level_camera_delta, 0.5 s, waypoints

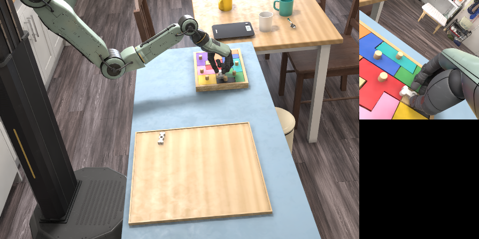R 89 985 1599, 0 100 1, 100 0 0, 10, tips 20 42 149, 31 71 150, 8 71 150, -13 48 80. Base. Camera 1848, -5 61 79, 100 9 0

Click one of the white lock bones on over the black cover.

R500502500500500500491t500508499i499493499m500492499r500500500
